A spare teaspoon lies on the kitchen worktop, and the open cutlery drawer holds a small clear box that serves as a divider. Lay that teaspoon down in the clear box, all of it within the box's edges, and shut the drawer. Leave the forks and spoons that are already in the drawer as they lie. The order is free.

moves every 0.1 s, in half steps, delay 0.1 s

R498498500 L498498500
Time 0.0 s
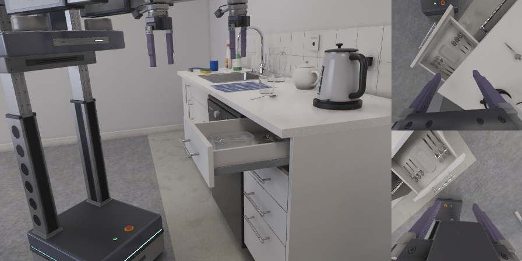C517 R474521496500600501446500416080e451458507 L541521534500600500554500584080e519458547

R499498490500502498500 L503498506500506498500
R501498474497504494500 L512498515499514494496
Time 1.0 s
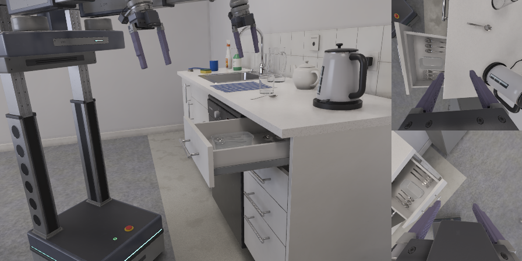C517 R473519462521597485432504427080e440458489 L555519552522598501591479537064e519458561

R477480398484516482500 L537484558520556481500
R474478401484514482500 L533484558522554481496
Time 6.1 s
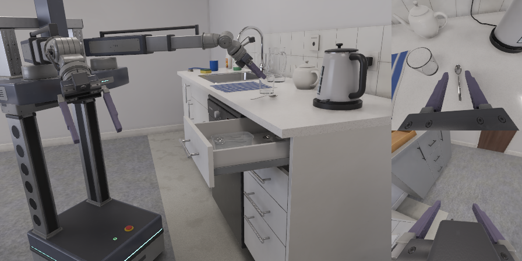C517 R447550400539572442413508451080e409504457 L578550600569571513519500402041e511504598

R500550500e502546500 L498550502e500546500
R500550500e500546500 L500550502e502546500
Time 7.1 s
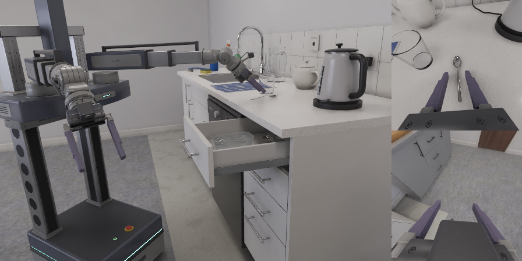C517 R447566400540571441413508451080e408521458 L578565600570570514519500402041e510521598

L508520501498500514488
L510526501496500519500
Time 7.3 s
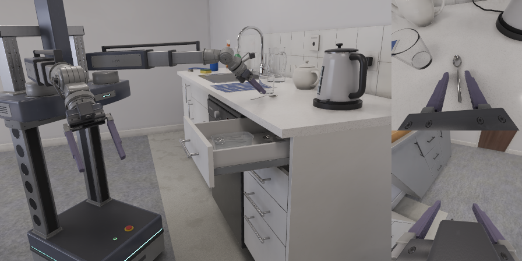C517 R447566400540571441413508451080e408521458 L579568600566574513519500402030e513521598

L512526501496500519496
L510520499496502517500
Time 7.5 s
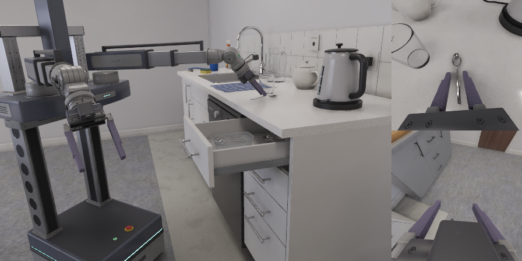C517 R447566400540571441413508451080e408521458 L580570600562577512519500402026e515521598

L504514500498502512500
L500506500
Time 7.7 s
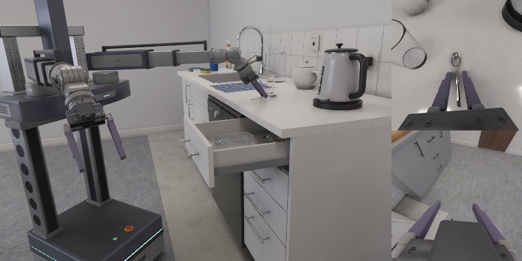C517 R447566400540571441413508451080e408521458 L581572599558581511519500402026e520521599

hold
hold
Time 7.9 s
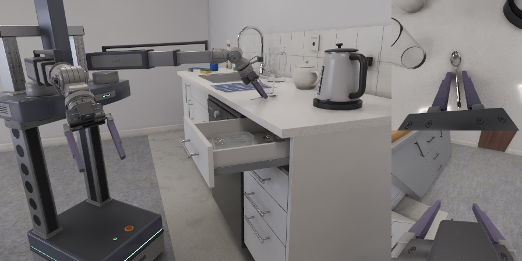C517 R447566400540571441413508451080e408521458 L581572600557582511518500402026e521521599

L500500500500500500474
hold
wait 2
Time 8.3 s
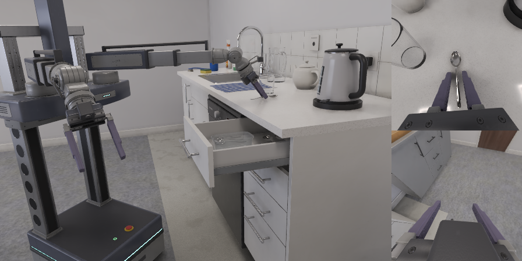C517 R447566400540571441413508451080e408521458 L581572599557582511518500402019e521521599

hold
hold
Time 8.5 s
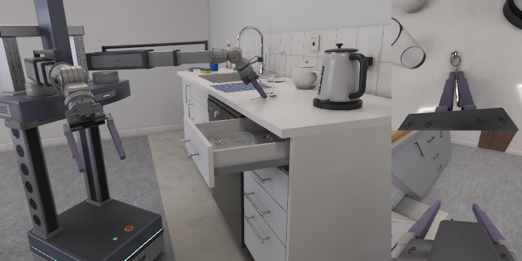C517 R447566400540571441413508451080e408521458 L581572599557582511518500402006e521521599

hold
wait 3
L494492487501500494500
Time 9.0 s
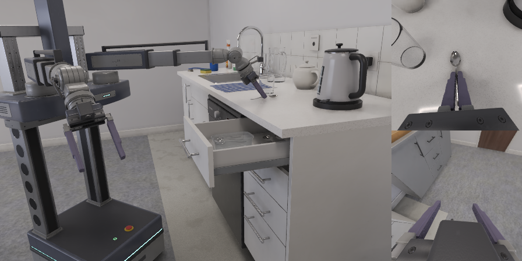C517 R447566400540571441413508451080e408521458 L581572599557582511518500402005e521521599

L490484469502500488500
L480472450504498481500
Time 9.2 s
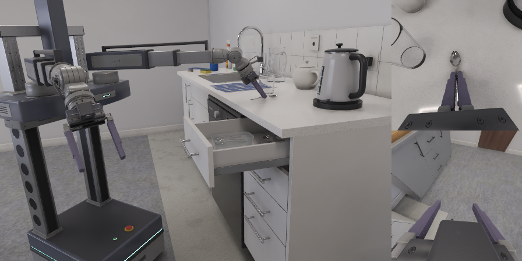C517 R447566400540571441413508451080e408521458 L580572597558580511518500402005e518521596

L472464439503498477500
L462460424505500475500
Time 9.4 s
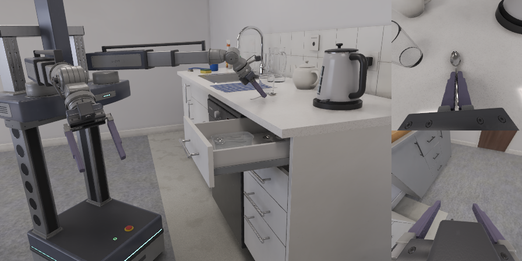C517 R447566400540571441413508451080e408521458 L578569592564576513519500402005e512521590

L457464415503500477500
L452474407502500484500
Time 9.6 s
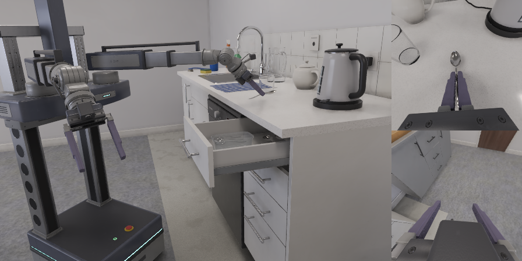C517 R447566400540571441413508451080e408521458 L574565583570570514519500402005e505521582

L450484405501500492500
L448492406501498496500
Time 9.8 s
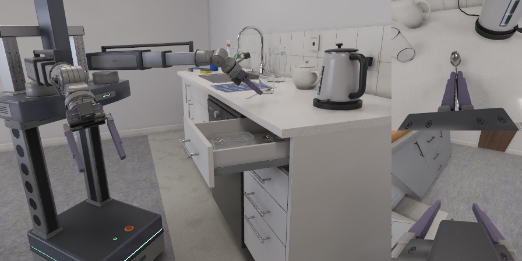C517 R447566400540571441413508451080e408521458 L570563576573567514519500402005e501521578

L446496408
L443498410
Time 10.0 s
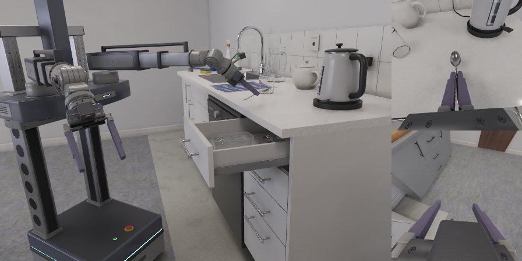C517 R447566400540571441413508451080e408521458 L564562566574565515520500402005e496521569

L439500411
L435502411498500502500
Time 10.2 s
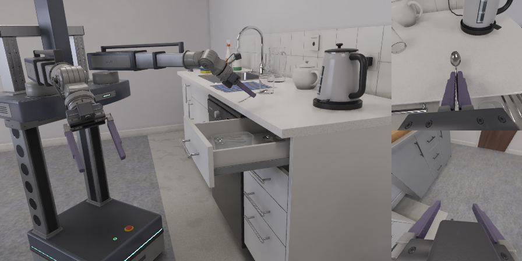C517 R447566400540571441413508451080e408521458 L557562553574565515520500402005e488521556

L431506414499500504500
L431518418498498512500
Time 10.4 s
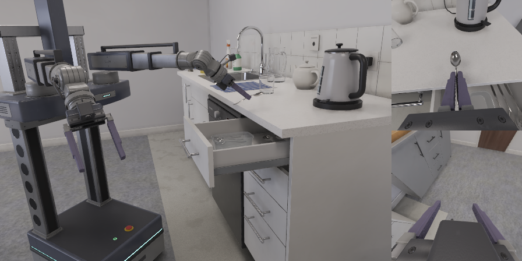C517 R447566400540571441413508451080e408521458 L550563544574566515520500402005e483521549

L434528424496498519500
L446536436495500525500
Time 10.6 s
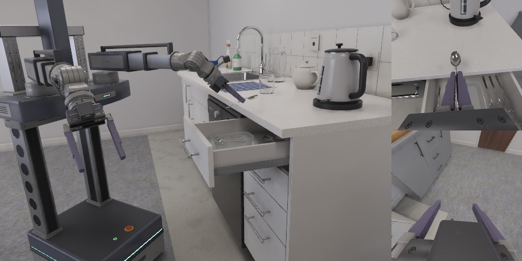C517 R447566400540571441413508451080e408521458 L542565535570569515521500402005e480521541

L458536451493500525500
L470530465495500521500
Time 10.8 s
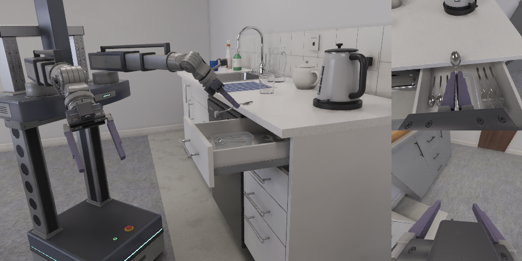C517 R447566400540571441413508451080e408521458 L537569529564576514521500402005e479521537

L477520477496500517500
L488510487
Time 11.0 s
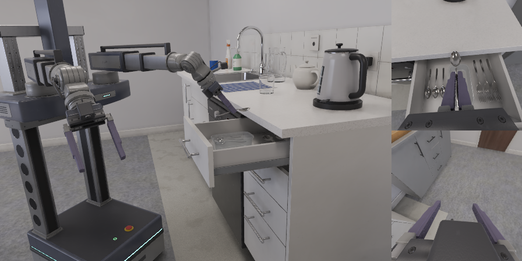C517 R447566400540571441413508451080e408521458 L534572525558580513521500402005e480521535

L496502497
hold
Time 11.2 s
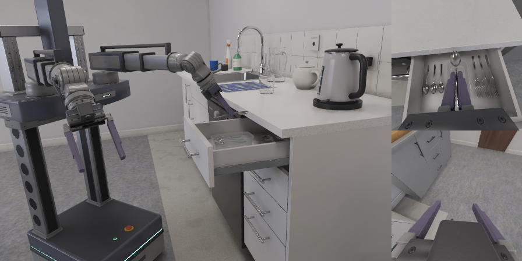C517 R447566400540571441413508451080e408521458 L533573524556582512521500402005e480521534

L500498502500500500500
hold
R500504502e500508500 L500506502e500508500
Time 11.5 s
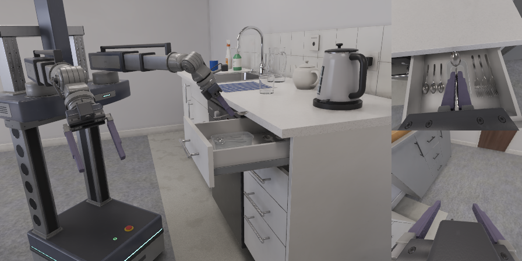C517 R447566400540571441413508451080e408521458 L533573524556582512521500402005e480521534

R500518502e500520500 L500518502e500520500
R500532502e500534500 L500532502e500534500
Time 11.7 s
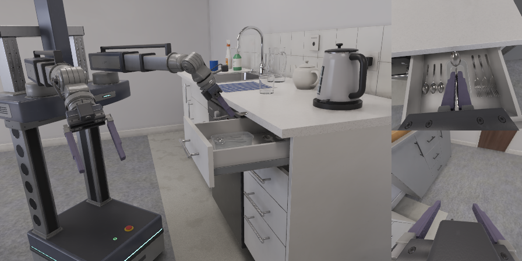C517 R447567400540571441413508451080e408522458 L533574524556582512521500402005e480522534

R500544500e502542498 L500544502e502542502
R498554500e503546494 L500554502e506546501
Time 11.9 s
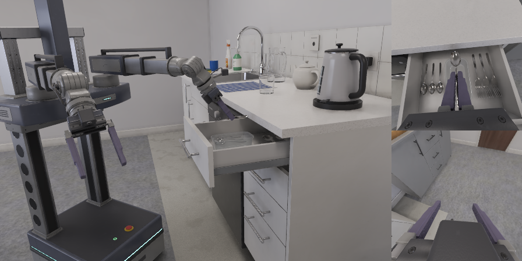C517 R447571400540571441413508451080e408525458 L533578524556582512521500402005e480525534

R498556500e503546494 L500558502e508546501
R500550502e502544498 L498552500e504544500
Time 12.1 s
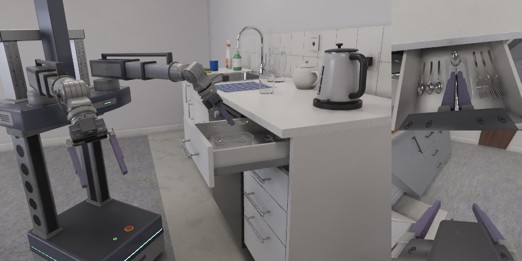C517 R447576400539572442413508451080e408530457 L533583524555583512521500402005e481530535

R500550502e502546500 L498550500e500546500
R500550502e502544500 L498550502e502544500
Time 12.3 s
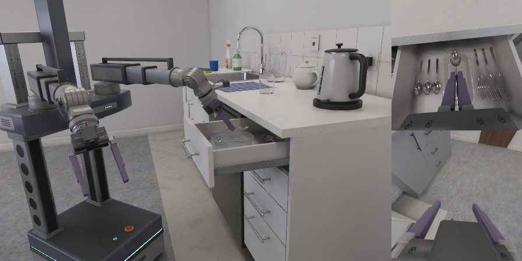C517 R447583400539572442413508451080e409538457 L533590524555583512521500402005e481538535

R500550502e500544498 L500552502e502544500
R500548502e500544500 L500550502e502544500
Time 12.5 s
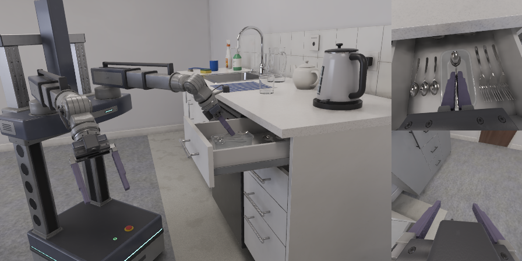C517 R447588400539572443413508451080e409543457 L533595524555583512521500402005e481543535

R498548502e500544500 L500550500e502544500
R498548500e500546500 L500550500e500546500
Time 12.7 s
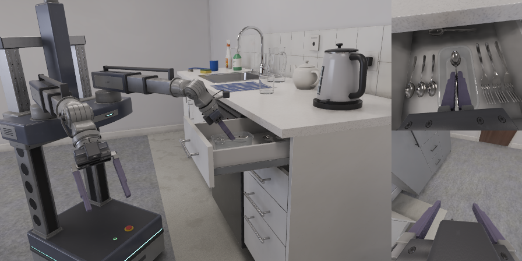C517 R447592400539572442413508451080e409545457 L533598524555583512521500402005e481545535

R500542500e498546502 L500544500e498546498
R500530500e497538504 L498532502e494538499
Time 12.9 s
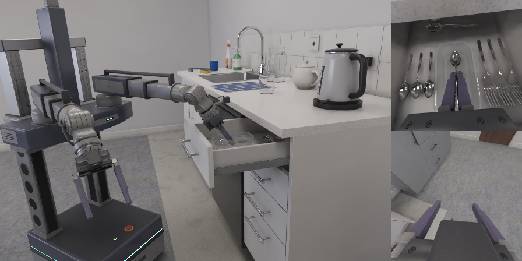C517 R447598400539571442413508451080e408553457 L533604524555582512521500402005e481553535

R500514502e499520504 L498516502e496520500
hold
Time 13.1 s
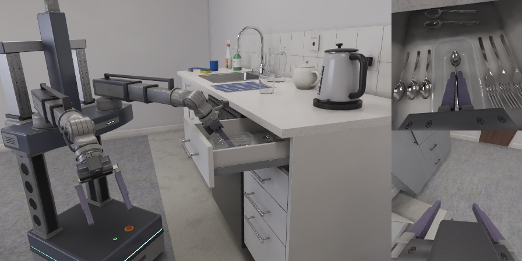C517 R447600400540571441413508451080e408555458 L533607524556582512521500402005e480555535

hold
hold
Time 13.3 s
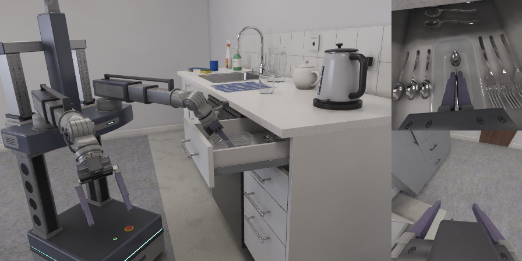C517 R447600400540571441413508451080e408555458 L533607524556582512521500402005e480555535

hold
L500498500500500500515
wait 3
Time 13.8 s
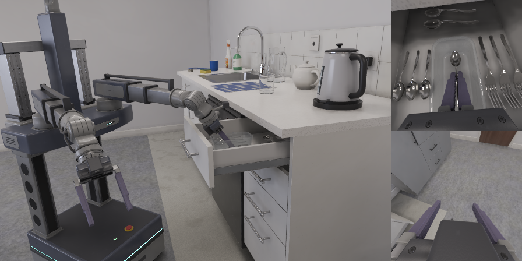C517 R447600400540571441413508451080e408555458 L533607524556582512521500402005e480555534

hold
hold
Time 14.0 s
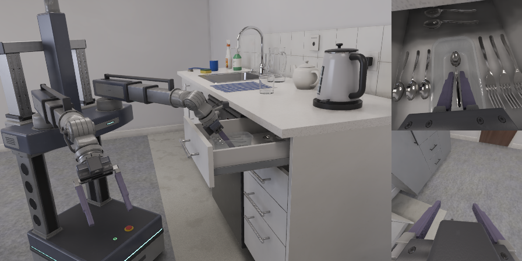C517 R447600400540571441413508451080e408555458 L533607524556582512521500402020e480555534

L502494502500500498500
L508488503501500492500
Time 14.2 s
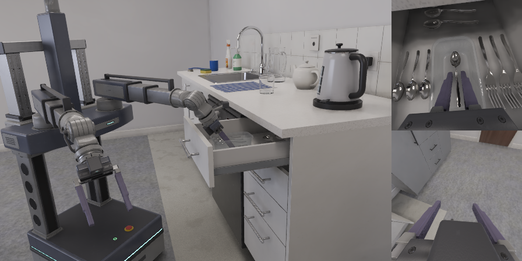C517 R447600400540571441413508451080e408555458 L533607524556582512521500402020e480555534

L517480506502500486500
L525470507505498479500
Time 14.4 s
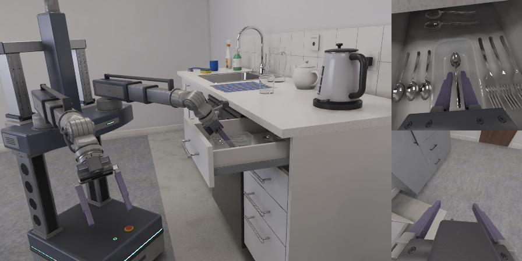C517 R447600400540571441413508451080e408555458 L534606524558580513521500402020e480555534

L527458507507498473500
L523448503506500469500
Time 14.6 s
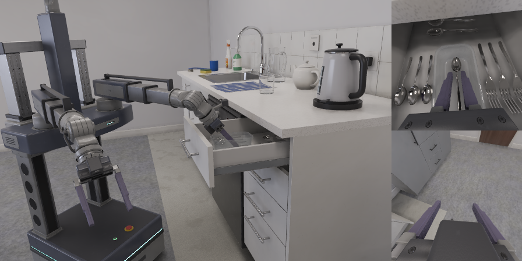C517 R447600400540571441413508451080e408555458 L536603525563576514522500402020e479555534

L510442501508500467500
L487436496508498465500
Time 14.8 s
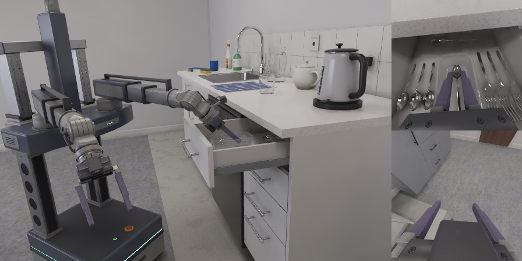C517 R447600400540571441413508451080e408555458 L539598525571568516522500402020e477555534

L465434490508500465500
L440438485506500469500
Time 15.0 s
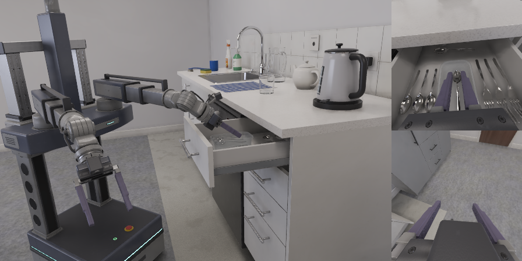C517 R447600400540571441413508451080e408555458 L537590524581556519523500403020e468555532

L425444483507500473500
L419454484505500477500
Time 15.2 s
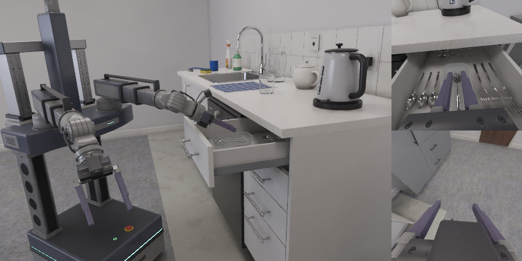C517 R447600400540571441413508451080e408555458 L532586523585548520522500403020e464555531

L415464484504502483500
L411474483503502490500
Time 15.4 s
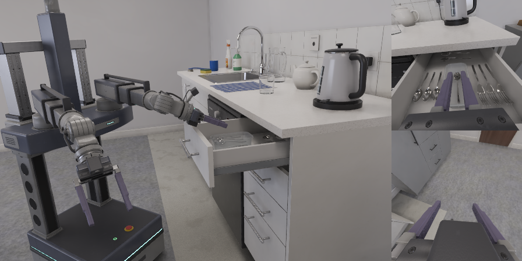C517 R447600400540571441413508451080e408555458 L521580521590539520522500402020e449555529

L411484481501500494500
L411492481
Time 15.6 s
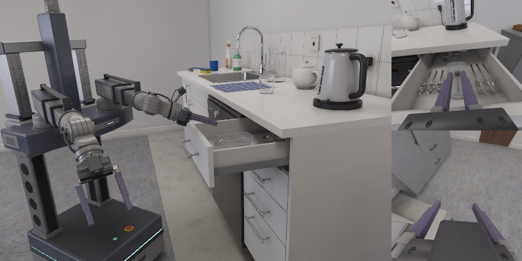C517 R447600400540571441413508451080e408555458 L514578519591536520521500402020e445555529

L409498483
L408502489
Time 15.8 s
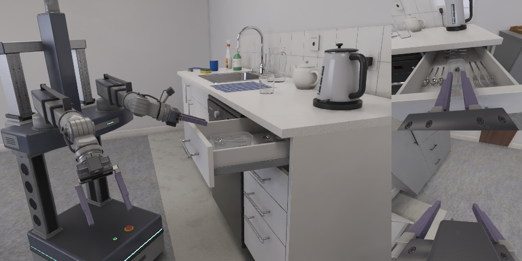C517 R447600400540571441413508451080e408555458 L505577517592535520522500402020e436555527

L420514492499500508500
L453540498495500521500
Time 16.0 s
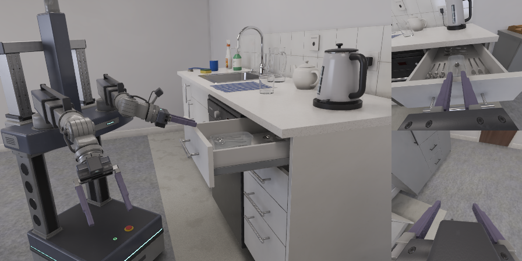C517 R447600400540571441413508451080e408555458 L495577515591535520522500402020e428555526

L486560502494500531500
L504566503492500535500
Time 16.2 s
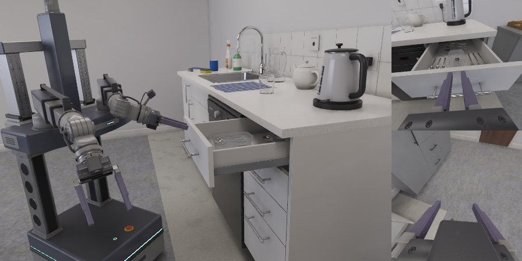C517 R447600400540571441413508451080e408555458 L489581515589541520521500402020e424555526

L510562503492500533500
L508550503493500527500
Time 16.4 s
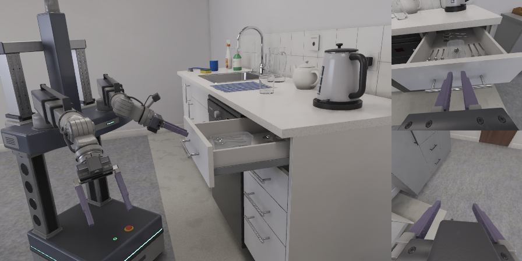C517 R447600400540571441413508451080e408555458 L489590515582555518521500402020e430555527

L504534503495500521500
hold
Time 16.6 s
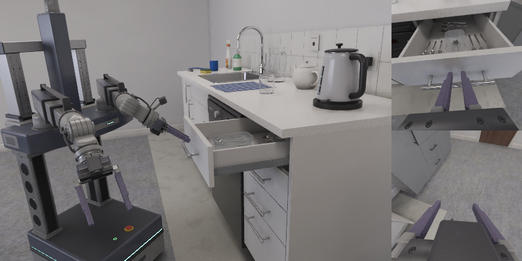C517 R447600400540571441413508451080e408555458 L490594515577561517521500402020e431555528

hold
L500498502
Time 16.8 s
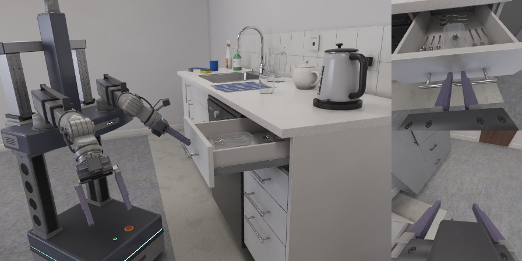C517 R447600400540571441413508451080e408555458 L490596515575565516521500402020e433555528

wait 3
L500498502
hold
hold
L508498503
